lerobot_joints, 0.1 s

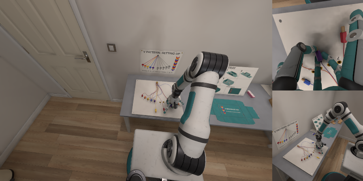R joints 11 46 112 -12 28 -31, 487 -106 837, -13 -8 -99, 85 51 -15, 18, tips 0 -17 145, 108 -35 134, 10 14 145, -10 14 145, -108 -35 134. Torso joints 767. Base. Camera 15 193 1703, 58 6 -81, 10 -100 0
{"j1.pos": 10.8, "j2.pos": 46.4, "j3.pos": 112.3, "j4.pos": -11.9, "j5.pos": 28.1, "j6.pos": -31.0, "grip.pos": 12, "thumb_x.pos": 0.0, "thumb_y.pos": -17.1, "thumb_z.pos": 144.8, "index_x.pos": 107.8, "index_y.pos": -34.7, "index_z.pos": 133.6, "middle_x.pos": 10.4, "middle_y.pos": 13.9, "middle_z.pos": 145.2, "ring_x.pos": -10.0, "ring_y.pos": 13.5, "ring_z.pos": 145.0, "little_x.pos": -107.7, "little_y.pos": -35.0, "little_z.pos": 133.5, "t1.pos": 766.8, "forward.pos": 0.0, "left.pos": 0.0, "turn_left.pos": 0.0}

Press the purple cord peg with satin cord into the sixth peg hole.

{"j1.pos": 8.1, "j2.pos": 48.4, "j3.pos": 107.2, "j4.pos": -16.8, "j5.pos": 38.3, "j6.pos": -24.7, "grip.pos": 17, "thumb_x.pos": 0.0, "thumb_y.pos": -22.1, "thumb_z.pos": 146.8, "index_x.pos": 112.8, "index_y.pos": -36.7, "index_z.pos": 129.6, "middle_x.pos": 12.4, "middle_y.pos": 17.9, "middle_z.pos": 147.2, "ring_x.pos": -13.0, "ring_y.pos": 17.5, "ring_z.pos": 147.0, "little_x.pos": -112.7, "little_y.pos": -37.0, "little_z.pos": 129.5, "t1.pos": 766.8, "forward.pos": 0.1, "left.pos": -0.2, "turn_left.pos": 0.0}
